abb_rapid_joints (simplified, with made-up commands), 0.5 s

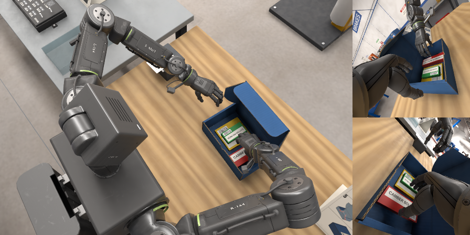R joints 102 19 -147 94 11 9 73, 491 -56 891, 8 -1 -100, 13 99 0, 63, tips 13 2 105, 18 77 105, 3 77 105, -10 78 102, -24 78 91. L joints 94 61 -127 111 -37 5 112, 479 156 959, 17 -28 -95, -49 81 -33, 57, tips 13 -4 105, 18 -74 105, 3 -74 105, -11 -74 102, -23 -75 92. Torso joints 800. Base. Camera 89 -294 2034, 21 39 -90, 84 -54 -4
T_ROB_R: MoveAbsJ [102.0,19.5,-147.5,94.0,10.7,8.9,73.2], v10, fine, tool0;
T_ROB_R: g_MoveTo 62.9;
T_ROB_R: Set_thumb [13.0,1.6,104.5];
T_ROB_R: Set_index [18.0,77.3,105.3];
T_ROB_R: Set_middle [3.4,76.7,105.2];
T_ROB_R: Set_ring [-10.3,77.7,102.4];
T_ROB_R: Set_little [-23.8,78.3,90.6];
T_ROB_L: MoveAbsJ [93.9,61.0,-127.0,111.3,-36.9,5.1,111.8], v10, fine, tool0;
T_ROB_L: g_MoveTo 57.1;
T_ROB_L: Set_thumb [12.8,-4.4,104.7];
T_ROB_L: Set_index [17.8,-74.0,105.1];
T_ROB_L: Set_middle [3.4,-74.2,105.2];
T_ROB_L: Set_ring [-10.8,-74.4,101.8];
T_ROB_L: Set_little [-22.7,-75.0,91.7];
Set_torso [800.3];
Set_base [0.0,0.0,0.0];

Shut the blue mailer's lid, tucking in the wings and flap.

T_ROB_R: MoveAbsJ [103.5,20.3,-147.6,96.2,10.2,7.5,75.3], v20, fine, tool0;
T_ROB_R: g_MoveTo 61.9;
T_ROB_R: Set_thumb [13.0,3.2,104.5];
T_ROB_R: Set_index [18.0,75.9,105.3];
T_ROB_R: Set_ring [-10.3,76.8,102.4];
T_ROB_R: Set_little [-23.2,77.3,91.2];
T_ROB_L: MoveAbsJ [94.5,61.1,-127.3,111.3,-36.8,5.5,112.0], v10, fine, tool0;
T_ROB_L: g_MoveTo 57.2;
T_ROB_L: Set_thumb [12.4,-4.4,104.6];
T_ROB_L: Set_middle [3.4,-74.7,105.0];
T_ROB_L: Set_ring [-10.8,-74.5,101.8];
T_ROB_L: Set_little [-23.2,-76.1,91.6];
Set_base [0.0,-0.1,0.0];
